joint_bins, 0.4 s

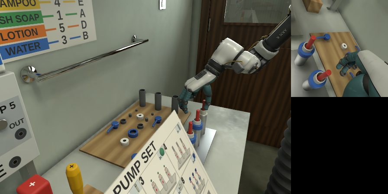R joints -14 36 130 9 -82 48, 366 -365 156, 0 1 -100, 89 -46 0, 63, tips 15 7 124, 24 86 125, 6 86 125, -10 40 66, -21 39 59. Torso joints 374. Base. Camera 891 59 515, -53 -73 -43, -81 59 -3

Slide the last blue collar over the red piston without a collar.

153 146 75 155 160 114 168 128 128 128 128 128 128 128 128 128 128 128 128 128 128 128 128 128 128 128
